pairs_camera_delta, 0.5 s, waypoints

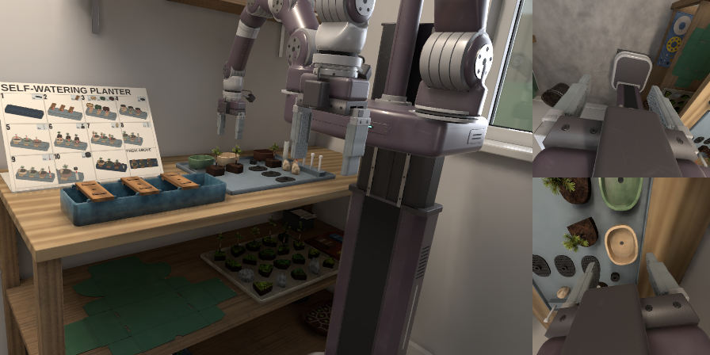R -134 -161 1455, -10 96 27, -79 -24 57, 77. L 87 -29 610, -10 96 27, -64 -27 72, 94. Base. Camera 380, 10 -96 -27

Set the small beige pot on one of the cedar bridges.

R: position x=-9 y=+81 z=+23 | L: position x=-1 y=-1 z=+1 rotation rx=-0.1 ry=+0.0 rz=+0.0 | base forward=+0 left=+0 turn_left=+0.0
